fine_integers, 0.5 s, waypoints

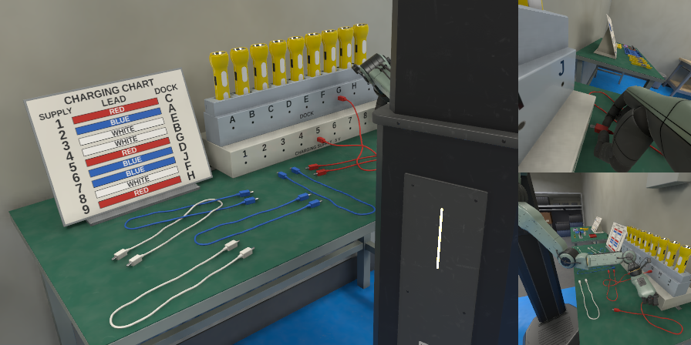R 590 508 33, 15 31 -94, 92 -40 1, 1, tips 23 41 129, 25 67 131, 8 54 75, -14 52 67. Base. Camera -892 -285 599, 67 62 -40, 66 -75 -7
58997,50788,3324,-24436,-16024,-4461,78,2316,4057,12880,2472,6657,13096,816,5431,7497,-1380,5212,6669,0,0,0

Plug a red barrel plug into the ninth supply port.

59187,51483,3324,-24452,-16035,-4432,0,2687,5019,12460,2672,5609,12494,815,5428,7470,-1377,5208,6673,-3,0,6
